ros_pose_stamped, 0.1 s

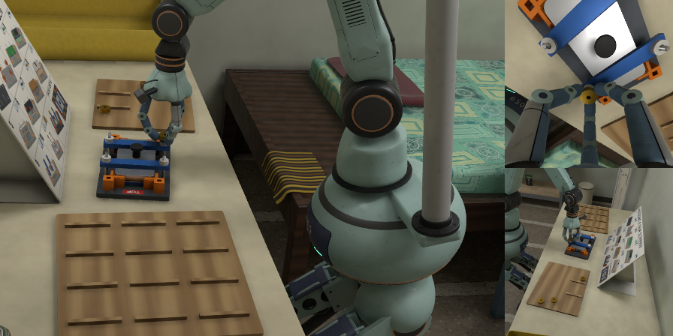R 352 -107 70, 1 -1 -100, 27 -96 1, 20, tips 0 -18 146, 16 8 146, -14 10 146. Base. Camera 606 1414 837, -25 -85 -47, -97 23 11
pose: {position: {x: 0.3518, y: -0.1072, z: 0.0698}, orientation: {x: 0.991, y: 0.136, z: 0.003, w: 0.003}}
gripper: {position: 0.0198}
thumb: {thumb_x: 0.0000, thumb_y: -0.0181, thumb_z: 0.1458}
index: {index_x: 0.0159, index_y: 0.0078, index_z: 0.1463}
middle: {middle_x: -0.0145, middle_y: 0.0103, middle_z: 0.1462}
base: {forward: 0.0000, left: 0.0000, turn_left: 0.000}

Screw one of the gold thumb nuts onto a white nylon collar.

pose: {position: {x: 0.3505, y: -0.1068, z: 0.0699}, orientation: {x: 0.993, y: -0.117, z: 0.003, w: 0.003}}
gripper: {position: 0.0051}
thumb: {thumb_x: 0.0000, thumb_y: -0.0101, thumb_z: 0.1423}
index: {index_x: 0.0041, index_y: 0.0035, index_z: 0.1412}
middle: {middle_x: -0.0059, middle_y: 0.0009, middle_z: 0.1411}
